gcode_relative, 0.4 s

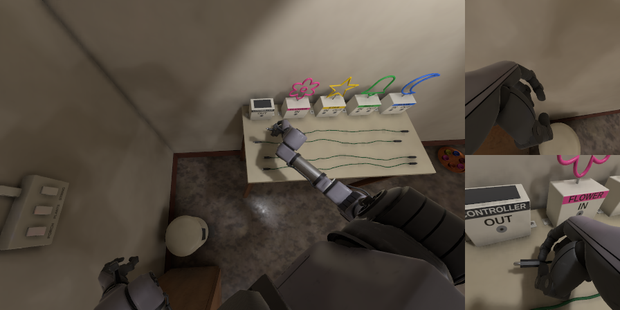R 423 -475 35, 43 23 -87, 30 -95 -10, 0, tips 15 37 108, 21 53 110, 5 45 63, -12 43 56, -28 40 52. L 333 324 137, 31 -33 -89, -40 -90 19, 10, tips 15 -29 109, 22 -64 109, 5 -44 74, -11 -40 67, -27 -38 60. Base. Head -38 69. Camera 204 -35 827, 29 -22 -93, -62 -79 0

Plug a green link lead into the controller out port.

T1 G91 G1 X-3.3 Y19.0 Z15.0 A3.7 B3.5 C-21.7 S0.0
T1 M100 (thumb) 0.9 4.1 -1.6
T1 M100 (index) 0.5 -3.5 -2.1
T1 M100 (little) 0.0 0.1 -1.2
T2 G91 G1 X0.0 Y0.0 Z0.0 A0.0 B0.0 C0.0 S9.9
